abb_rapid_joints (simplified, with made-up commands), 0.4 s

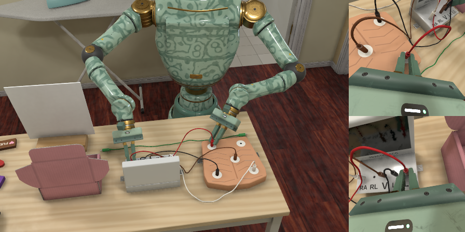R joints 80 42 -91 82 58 -43 55, 676 -228 63, 68 19 -71, 28 -96 1, 11. L joints 56 39 -69 108 48 -57 48, 550 83 61, 59 -45 -67, -61 -79 0, 11. Torso joints 299. Base. Camera 1572 26 1080, -75 -7 -66, -8 100 -2
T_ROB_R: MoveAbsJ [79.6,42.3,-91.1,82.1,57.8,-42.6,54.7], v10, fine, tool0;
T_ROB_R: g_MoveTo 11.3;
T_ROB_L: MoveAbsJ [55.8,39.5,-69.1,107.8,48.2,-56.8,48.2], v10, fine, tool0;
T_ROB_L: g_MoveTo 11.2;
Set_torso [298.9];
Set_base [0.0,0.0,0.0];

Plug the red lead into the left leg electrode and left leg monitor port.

T_ROB_R: MoveAbsJ [78.6,41.0,-91.5,79.4,58.3,-41.1,53.1], v30, fine, tool0;
T_ROB_R: g_MoveTo 0.3;
T_ROB_L: MoveAbsJ [55.2,38.7,-69.7,105.6,47.8,-55.2,47.0], v30, fine, tool0;
T_ROB_L: g_MoveTo 0.0;
Set_torso [298.0];
Set_base [0.0,0.1,0.0];
